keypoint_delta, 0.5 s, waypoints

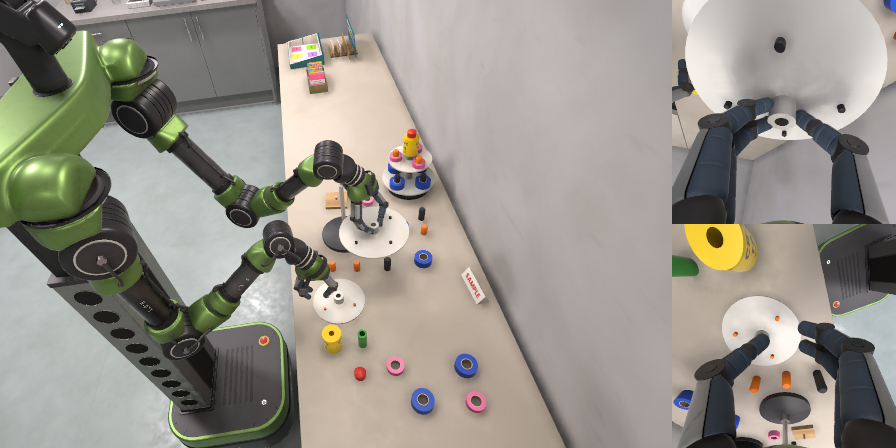R -122 942 617, 0 100 1, -99 0 17, 31, tips 0 -25 146, 12 24 147, -12 24 146. L 44 820 752, 23 91 -35, 83 1 56, 20, tips 0 19 144, 12 -19 146, -12 -18 146. Base. Camera 1044, -5 73 68, 100 7 0

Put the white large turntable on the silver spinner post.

R500500499505501500496501502t500500500i500500500m500499500 L449440604472500480492500504t500487496i500512496m500510497 B500500500
